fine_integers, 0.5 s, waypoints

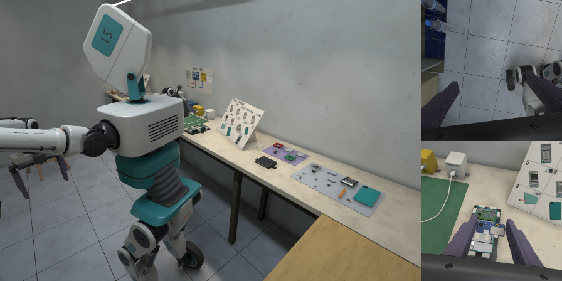R 285 -671 989, -22 -74 -64, -96 28 0, 54. L 288 328 914, 0 0 -100, 0 -100 0, 128. Base. Camera -617 567 1446, 46 -78 -42, -86 -51 2
28527,-67131,98912,14139,-18904,6603,5384,28842,32798,91400,-31413,-10,-8,12800,0,0,0

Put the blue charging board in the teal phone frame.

29724,-66430,89870,14133,-18942,6587,5115,28767,32827,91466,-31417,-8,20,12800,1,7,1
